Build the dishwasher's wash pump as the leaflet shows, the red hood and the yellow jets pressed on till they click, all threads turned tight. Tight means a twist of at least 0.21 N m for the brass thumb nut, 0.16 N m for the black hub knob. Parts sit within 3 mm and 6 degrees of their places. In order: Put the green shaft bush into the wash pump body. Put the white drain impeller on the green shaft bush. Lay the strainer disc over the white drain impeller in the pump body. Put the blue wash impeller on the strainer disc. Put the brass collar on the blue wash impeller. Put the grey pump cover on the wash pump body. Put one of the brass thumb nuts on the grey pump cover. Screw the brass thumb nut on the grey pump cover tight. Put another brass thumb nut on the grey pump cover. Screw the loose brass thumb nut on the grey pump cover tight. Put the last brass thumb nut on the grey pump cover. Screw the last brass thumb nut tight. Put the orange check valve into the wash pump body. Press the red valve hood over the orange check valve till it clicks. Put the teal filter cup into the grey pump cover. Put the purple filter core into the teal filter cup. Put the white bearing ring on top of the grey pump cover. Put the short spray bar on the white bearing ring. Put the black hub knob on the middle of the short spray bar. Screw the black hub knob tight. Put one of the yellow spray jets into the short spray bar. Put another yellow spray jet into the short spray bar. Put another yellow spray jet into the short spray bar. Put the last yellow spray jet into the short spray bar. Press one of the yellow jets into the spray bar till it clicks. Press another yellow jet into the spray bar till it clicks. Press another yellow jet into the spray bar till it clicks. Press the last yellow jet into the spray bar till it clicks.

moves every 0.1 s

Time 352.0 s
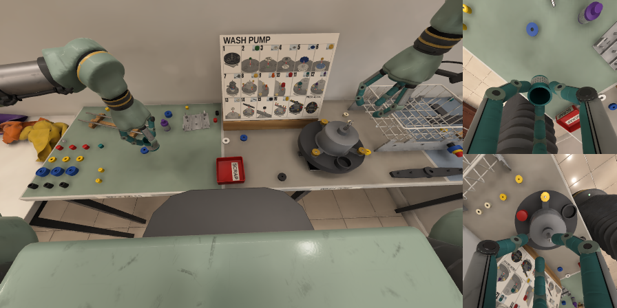C558 R607578345500600500412499453045t500469646i527515647m474515646e638536283 L439602332500600500525500597034t500525646i522488646m479487646e378539296

L574492490500534500500
L574492490500532499500
L572492491500530499500
L566493491499526499500
L558493492500521500500
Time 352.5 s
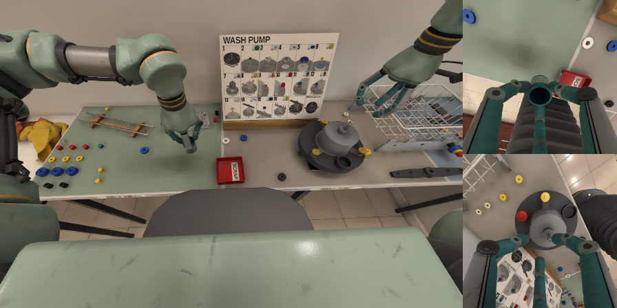C558 R607578344499600500412499453045t500469646i527515647m474515646e638536283 L473599328499600500569501573034t500525646i522488646m479487646e404535317

L544494493500514499500
L530496495500509499500
L515498497
hold
hold
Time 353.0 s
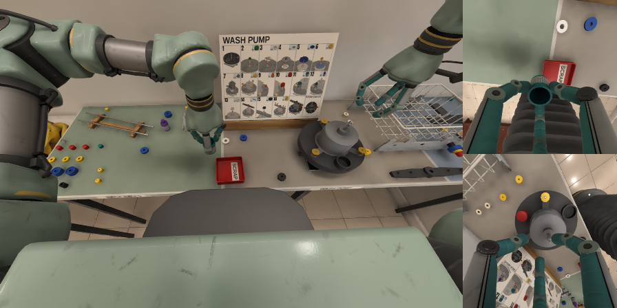C558 R607578344499600500412499453045t500469646i527515647m474515646e637536283 L486598326500600500579501562034t500525646i522488646m479487646e416533323

hold
hold
hold
hold
hold
L497499499
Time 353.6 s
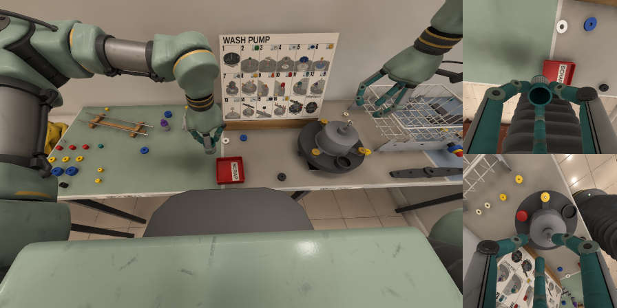C558 R607578344499600500412499453045t500469646i527515647m474515646e637536283 L486598326500600500578500562034t500525646i522488646m479487646e416534323

hold
hold
hold
hold
B500498499
B501490496
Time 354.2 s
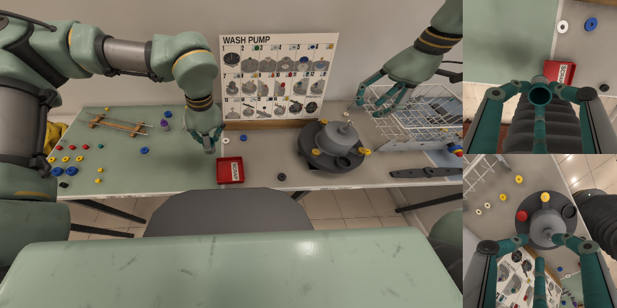C558 R607578344500600500412499453045t500469646i527515647m474515646e638536283 L486598326500600500578500562034t500525646i522488646m479487646e416534323

B502479492
B502468488
L507498499500501501500 B503459484
L506498498 B504452480
B504446478
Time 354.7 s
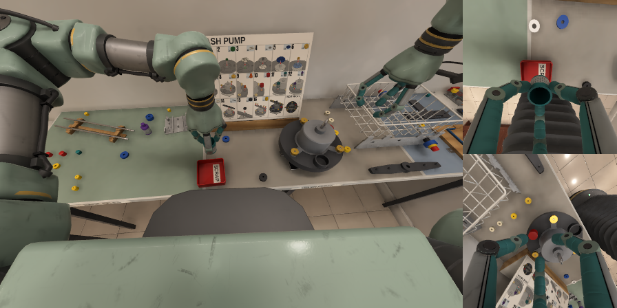C558 R608578344500600500412500453045t500469646i527515647m474515646e638536283 L487598326500600500579500561034t500525646i522488646m479487646e417533323

L499499499 B503443477
B503443478
B504444478
B504447479
B503453481
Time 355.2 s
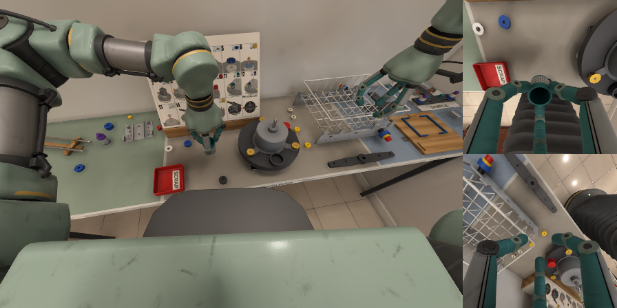C558 R607578344499600500412499453045t500469646i527515647m474515646e637536283 L485598326499600500579501561034t500525646i522488646m479487646e415533323

B503461484
Lt500487494i485510492m514508493 B502469487
B502479491
B501491496
hold
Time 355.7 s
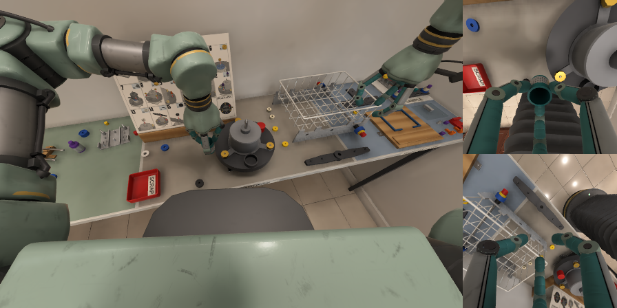C558 R606578344499600500412499453045t500469646i527515647m474515646e635535283 L484598326499600500579501561034t500525646i522488646m479487646e413534322

hold
hold
hold
hold
hold
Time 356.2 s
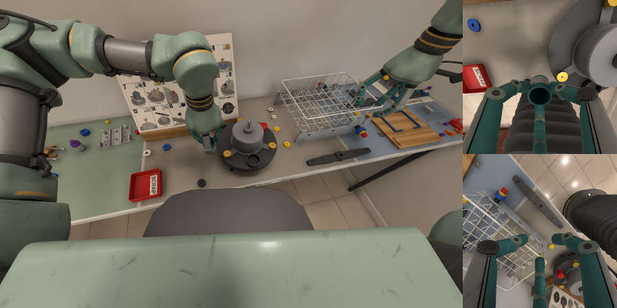C558 R607578344499600500412499453045t500469646i527515647m474515646e638536283 L486598326500600500579501561034t500525646i522488646m479487646e416533323

hold
hold
hold
hold
hold
